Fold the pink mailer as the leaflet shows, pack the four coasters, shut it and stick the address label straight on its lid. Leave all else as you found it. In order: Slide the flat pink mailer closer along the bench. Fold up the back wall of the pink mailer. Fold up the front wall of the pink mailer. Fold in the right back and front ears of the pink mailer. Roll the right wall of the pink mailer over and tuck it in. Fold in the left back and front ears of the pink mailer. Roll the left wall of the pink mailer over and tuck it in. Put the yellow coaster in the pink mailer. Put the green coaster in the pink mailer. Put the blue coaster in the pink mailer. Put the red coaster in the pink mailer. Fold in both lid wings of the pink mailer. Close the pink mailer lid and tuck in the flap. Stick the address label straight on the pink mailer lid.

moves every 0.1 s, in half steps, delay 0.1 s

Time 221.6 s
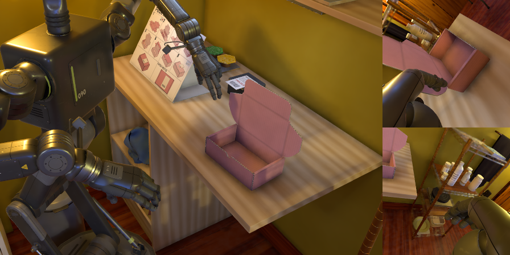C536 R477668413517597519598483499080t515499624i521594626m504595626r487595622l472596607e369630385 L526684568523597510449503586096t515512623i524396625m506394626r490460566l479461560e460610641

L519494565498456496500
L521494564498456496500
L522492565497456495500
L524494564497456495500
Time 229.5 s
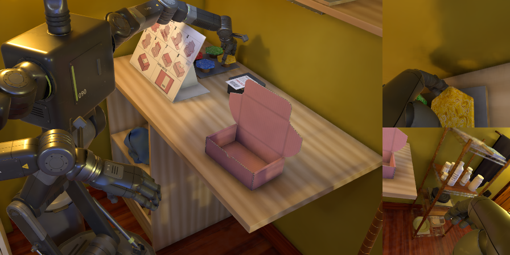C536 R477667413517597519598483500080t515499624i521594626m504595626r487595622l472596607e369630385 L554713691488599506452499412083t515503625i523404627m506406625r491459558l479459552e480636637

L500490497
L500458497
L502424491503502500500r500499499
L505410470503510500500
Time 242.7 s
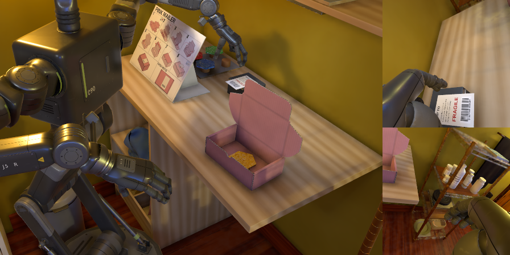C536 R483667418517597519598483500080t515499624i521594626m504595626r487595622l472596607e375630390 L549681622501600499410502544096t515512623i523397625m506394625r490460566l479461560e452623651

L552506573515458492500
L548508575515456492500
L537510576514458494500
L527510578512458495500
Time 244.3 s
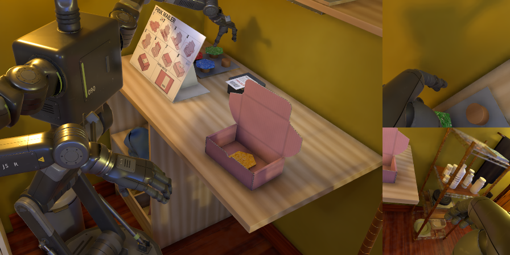C536 R483667418517597519598483500080t515499624i521594626m504595626r487595622l472596607e375630390 L548691691495599509423502437096t515512623i523397625m506394625r490460566l479461560e459621650

L465514600499456501500
L465512597499456501500
L476508569500468500500
L488502535500484500500
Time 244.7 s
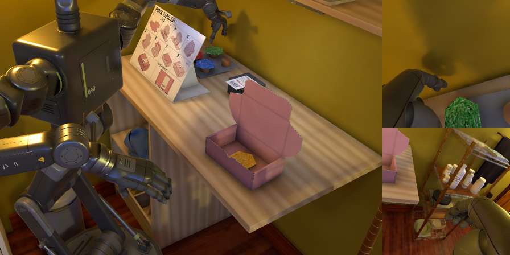C536 R483667419517597519598483500080t515499624i521594626m504595626r487595622l472596607e375630390 L541695710493600505444500417096t515512623i523397625m506394625r490460566l479461560e465624649

L499498504
hold
hold
hold
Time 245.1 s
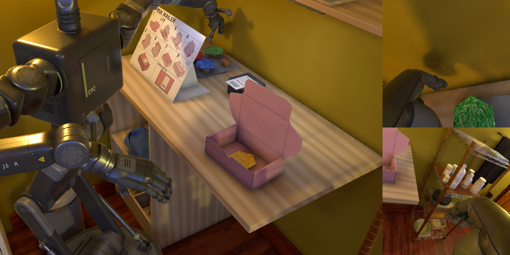C536 R483667418517597519598483500080t515499624i521594626m504595626r487595622l472596607e375630390 L539695715493600504450500414096t515512623i523397625m506394625r490460566l479461560e468626649

hold
L502498494
hold
hold
hold
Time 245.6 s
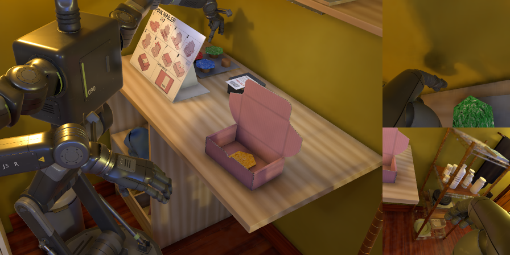C536 R483667419517597519599483500080t515499624i521594626m504595626r487595622l472596607e375630390 L540695714493600504450500414096t515512623i523397625m506394625r490460566l479461560e467625649

L503530497500498500500
L505560497500496500500
L505572497
L504556498
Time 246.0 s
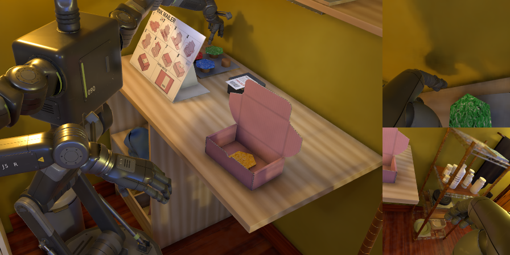C536 R483667418517597519598483500080t515499624i521594626m504595626r487595622l472596607e375630390 L540701714493600504451500413096t515512623i523397625m506394625r490460566l479461560e470627648

L501546499
L501538496
L501524496
hold
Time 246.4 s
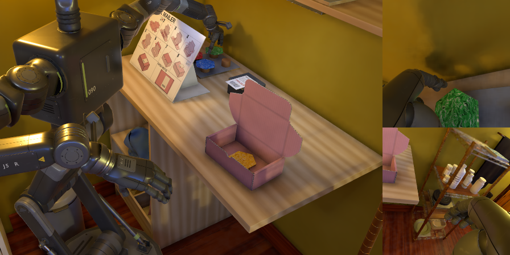C536 R483667419517597519598483500080t515499624i521594626m504595626r487595622l472596607e375630390 L540711714493600504451500413096t515512623i523397625m506394625r490460566l479461560e475630647

L501500499
hold
hold
Lt500495501i501504500m500505500
Li501504500
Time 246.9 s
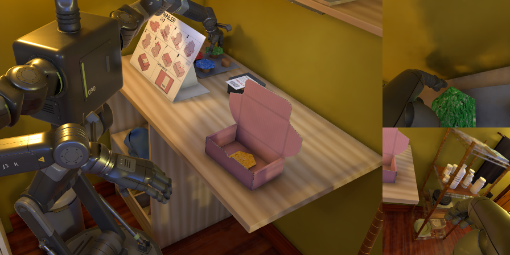C536 R483667418517597519598483500080t515499624i521594626m504595626r487595622l472596607e375630390 L540712714493600504451500413096t515512623i523397625m506394625r490460566l479461560e476631646

Lt500496501m500505500
Lt500494500m500505500
Lt500494500i500492498m500505500
Lt500499500m500505500
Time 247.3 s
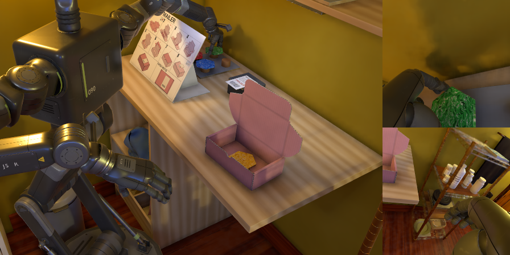C536 R483667418517597519598483500080t515499624i521594626m504595626r487595622l472596607e375630390 L540712714493600504451500413088t515505624i524404627m506401625r490460566l479461560e476631646

Lt500502500m500505500
Lt500497500m500501500
Lt500489501i500503501m500503500r500500499l500500499
Lt500482501i500506502m500506500r500500497l500500497
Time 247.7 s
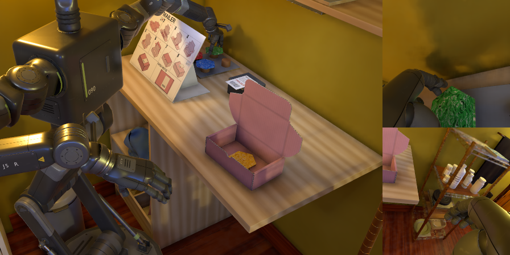C536 R483667419517597519598483500080t515499624i521594626m504595626r487595622l472596607e375630390 L540712714493600504451500413088t515503624i524397625m506404625r490460566l479461560e476631646

Lt500481501i500508502m500510500l501500497
Lt500484501m500512500r500500497
Lt500483500i500506501m500514499r500500497l501499498
Lm500514500l501500498
Li499504501r500500497l500500498
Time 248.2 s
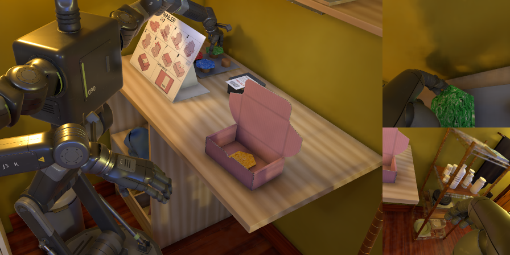C536 R483667419517597519598483500080t515499624i521594626m504595626r487595622l472596607e375630390 L540712714493600504451500413082t516500624i524402627m506404625r490460561l479460555e476631646

Lm500513500l500500498
Lr500499497l500500498
hold
Lt499483501i500505501l500499498
Lr499499498
hold
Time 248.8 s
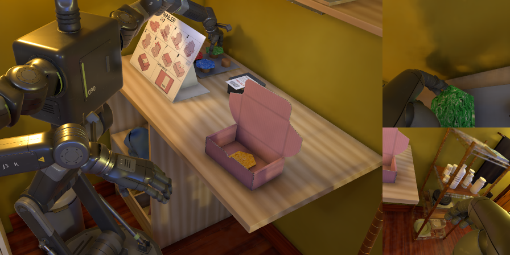C536 R483667418517597519598483500080t515499624i521594626m504595626r487595622l472596607e375630390 L540712714493600504451500413082t515500625i523402627m506404625r491459557l479460552e476631646

L500490497
L501460496i500503501r500498499l500499499
L502426491500502500500
L510412471499510499500
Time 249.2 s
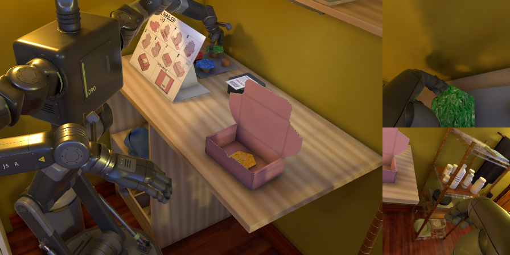C536 R483667419517597519599483500080t515499624i521594626m504595626r487595622l472596607e375630390 L540709714492600504451500413082t515500625i523402627m506404625r490457556l478459551e475630647

L517424445497520497500
L526446416496532496500e443476510
L534464399496540496500e450486509
L537474389496544496500
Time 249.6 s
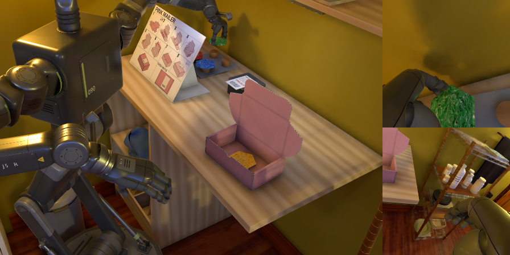C536 R483667418517597519598483500080t515499624i521594626m504595626r487595622l472596607e375630390 L543696704495600503439500421082t515500625i523402627m506404625r490457555l478458551e465624649

L539476387494544495500
L535476389493544496500
L536476387493544496500
L536476387493544496500
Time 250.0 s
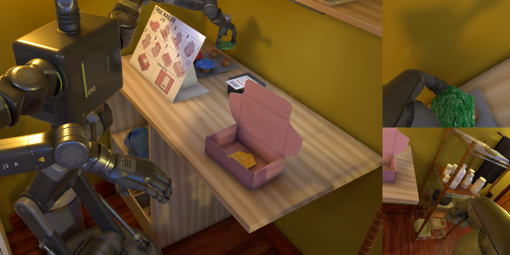C536 R483667418517597519599483500080t515499624i521594626m504595626r487595622l472596607e375630390 L550692683498600501419499441082t515500625i524402627m506404625r490457555l478458551e458622650

L537476389493542496500
L537476389494544495500
L537478389494544495500
L532478389494544495500t498483500i500504501
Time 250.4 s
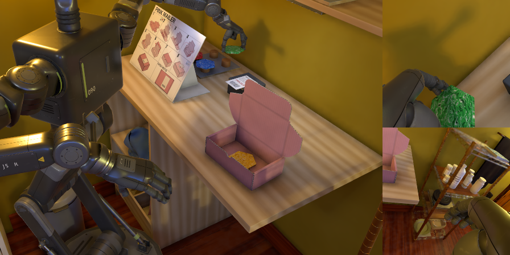C536 R483667419517597519598483500080t515499624i521594626m504595626r487595622l472596607e375630390 L557688662501600498406500467082t515500625i524402627m506404625r490457555l478458551e457622650

L525478391493544496500
L511478397491542498500
L497482404491542498500
L484484413490542499500e490512502
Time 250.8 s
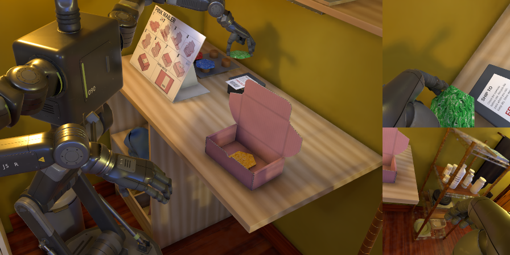C536 R483667418517597519598483500080t515499624i521594626m504595626r487595622l472596607e375630390 L561684643502600493400502494082t513500624i524402627m506404625r490457555l478458551e459623650

L473486419487542499500t501482501e486518504
L465486426485542502500e485514502
L459486429485542502500e485508502
L455492428486542504500e485512502
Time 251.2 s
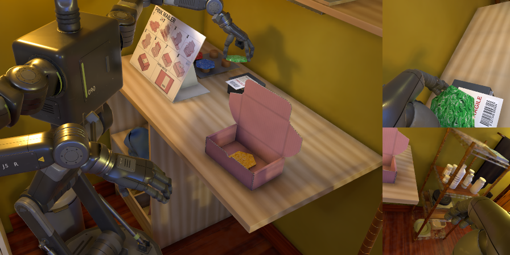C536 R483667418517597519598483500080t515499624i521594626m504595626r487595622l472596607e375630390 L555681628499599485402503521082t514500625i524402627m506404625r490457555l478458551e456626651

L453488426487542502500
L453490426487542502500
L453490426487542502500
L453488426487542502500
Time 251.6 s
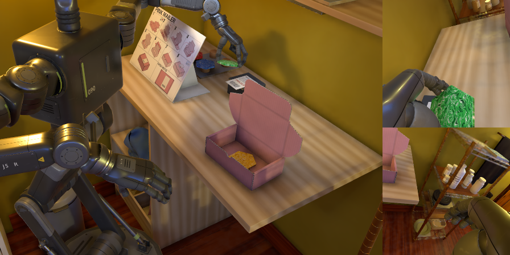C536 R483667418517597519598483500080t515499624i521594626m504595626r487595622l472596607e375630390 L546680614493597478412505547082t514500625i524402627m506404625r490457555l478458551e453627651

L453490426486542504500
L456492426486542504500
L459494423487542502500t502483501
L458496415494542500500
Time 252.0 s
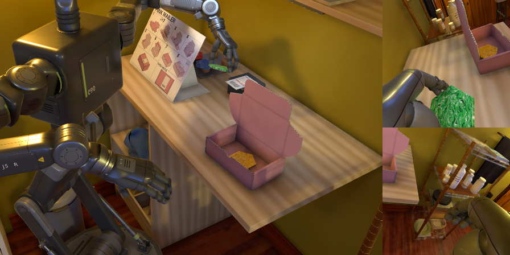C536 R483667418517597519598483500080t515499624i521594626m504595626r487595622l472596607e375630390 L537678600485595473428508569082t514500625i524402627m506404625r490457555l478458551e454629651

L458500403501540499500
L455508391511538497500
L455514379519536493500
L456516375524534492500
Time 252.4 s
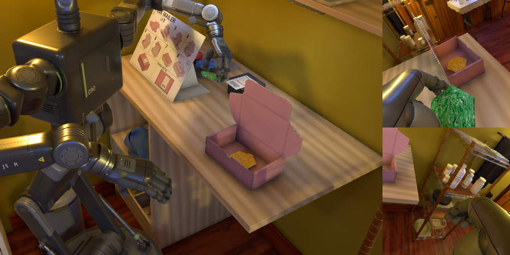C536 R483667418517597519598483500080t515499624i521594626m504595626r487595622l472596607e375630390 L528679582480596480448507585082t516500625i524402627m506404625r490457555l478458551e459629650

L459518372525534490500t499482500
L460520376523534489500
L465522377522532490500
L480522381521528489500
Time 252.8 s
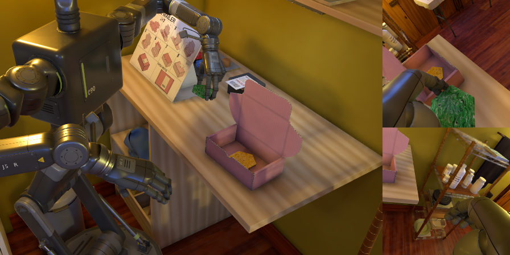C536 R483668418517597519598483500080t515499624i521594626m504595626r487595622l472596607e375630390 L519683557485599502471494595082t515500625i524402627m506404625r490457555l478458551e480631645

L500524385519520488500
L532524395510500485500e614518423
L557524403502480483500
L580524413496466480500
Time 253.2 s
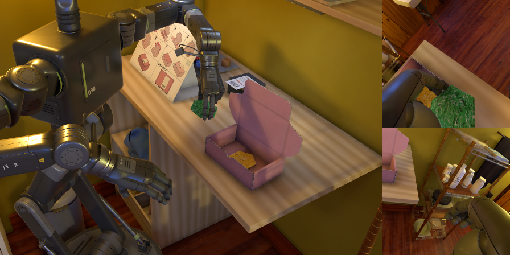C536 R483668418517597519599483500080t515499624i521594626m504595626r487595622l472596607e375630390 L522688539493599512475487596082t515500625i524402627m506404625r490457555l478458551e498634634

L589524421495462482500
L596526425495462482500
L598530426496464480500
L591542431496466480500
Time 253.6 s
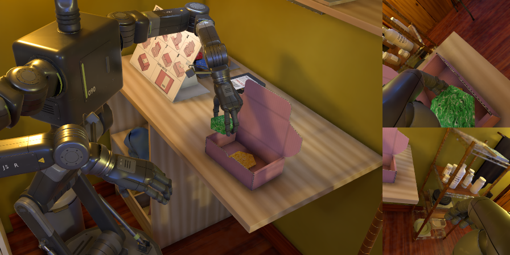C536 R483668418517597519599483500080t515499624i521594626m504595626r487595622l472596607e375630390 L539693524502600509453493588082t515500625i524402627m506404625r490457555l478458551e512638620

L580560440496472483500e538534430
L560588460497482489500e524540446
L538602478
L518590495
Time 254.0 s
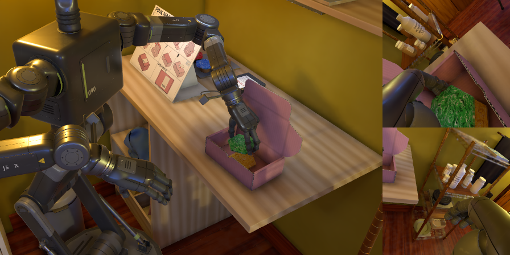C536 R483668418517597519599483500080t515499624i521594626m504595626r487595622l472596607e375630390 L553705512509599508439500580082t515500625i524402627m506404625r490457555l478458551e520644607

L507560504
L502538507
L500530506
L499520504
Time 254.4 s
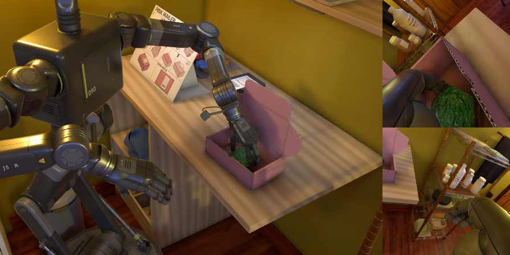C536 R483668418517597519599483500080t515499624i521594626m504595626r487595622l472596607e375630390 L554717512510599507439500579082t515500625i524402627m506404625r490457555l478458551e520651604

hold
hold
hold
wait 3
L499500504
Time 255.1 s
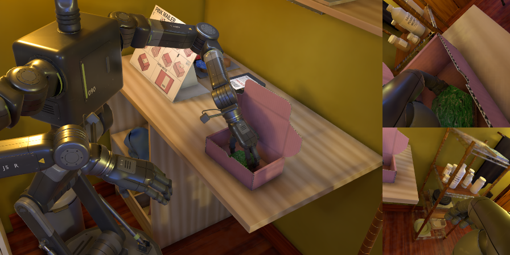C536 R483668418517597519599483500080t515499624i521594626m504595626r487595622l472596607e375630390 L554719512510599507439500579082t515500625i524402627m506404625r490457555l478458551e520652604

hold
L499500504
hold
hold
Lt499484501i500503501m501511500
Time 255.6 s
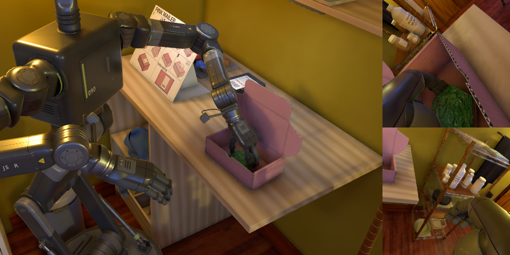C536 R483668418517597519599483500080t515499624i521594626m504595626r487595622l472596607e375630390 L554719512510599507439500579082t515500625i524402627m506404625r490457555l478458551e519652604

Lt500493500i500501500m500505500
Lt500501500i500499500m499500500
Lm500499500
Lt500501500i500498499m500498500
Lt500501500m500497500
Lt500503500m500496500
Lt500510498i500495498m500492500r500502504l500501504
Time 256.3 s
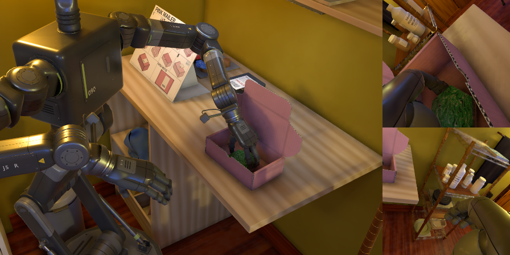C536 R483668418517597519599483500080t515499624i521594626m504595626r487595622l472596607e375630390 L554719512510599507439500579087t515504624i523402627m506401625r490457555l478458551e519652604

Lt501510498i500491497l500501503
Lt500506499i501489497r500502507l501502505
Lt500501500i501493498r500501504l500501502
Li500497499r500500504l500500502
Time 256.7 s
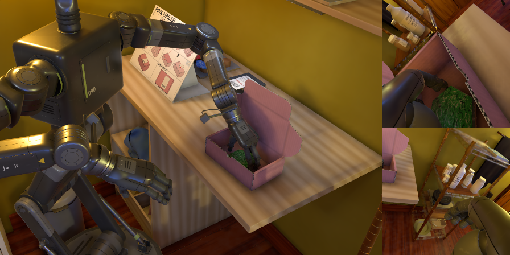C536 R483668418517597519599483500080t515499624i521594626m504595626r487595622l472596607e375630390 L554719512510599507439500579096t515514622i524395625m506394625r490459561l478460555e519652604

Lr500500502l500500502
Lr500500502
Lr500500502
Ll500500502
Lr500501501
Ll501500501
hold
Ll501501501
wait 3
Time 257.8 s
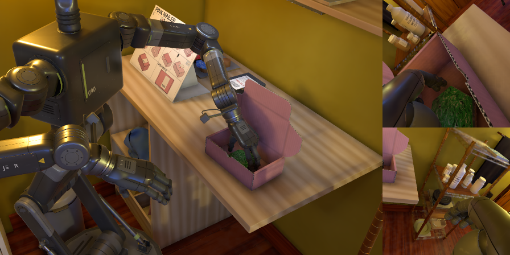C536 R483668418517597519599483500080t515499624i521594626m504595626r487595622l472596607e375630390 L554719512510599507439500579096t515512623i524394624m506394625r490460566l479461560e519652604

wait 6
L499466501501498499500
L497420500504498496500
L488386505507498493500
L474386514510496495500e506442511
L456412528514488505500e505448510
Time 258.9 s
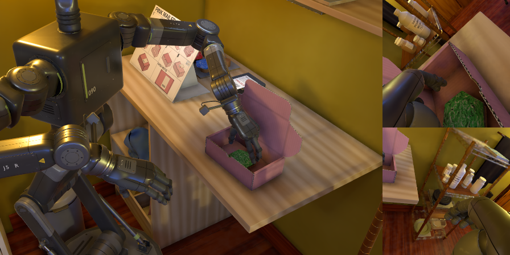C536 R483668418517597519599483500080t515499624i521594626m504595626r487595622l472596607e375630390 L554707513512599509438500579096t515512623i524394624m506393625r490460566l479461560e520647605

L443438540518478516500
L429464549520472523500
L424476555520470526500
L420482560520470526500
